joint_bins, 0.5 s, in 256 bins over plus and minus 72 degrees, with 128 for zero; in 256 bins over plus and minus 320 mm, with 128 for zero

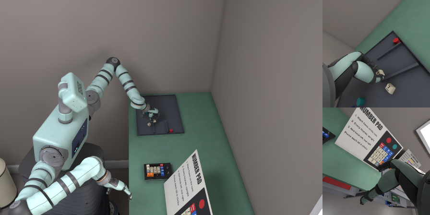R joints 75 103 -39 135 -120 90 -147, 420 -282 224, 0 0 -100, 100 0 0, 81, tips 13 -10 103, 18 89 104, 3 90 105. L joints 94 108 -108 135 -162 73 -97, 418 423 41, 5 4 -100, -82 -57 -6, 5, tips 13 -26 104, 13 -50 105, 5 -37 53. Torso joints 201. Camera 722 -985 1331, -14 76 -63, 98 21 3

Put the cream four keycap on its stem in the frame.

128 128 128 128 128 128 128 255 128 128 128 128 128 128 128 128 128 142 85 128 128 126 156 139 0 128 128 128 128 128 128 128 128 128 128
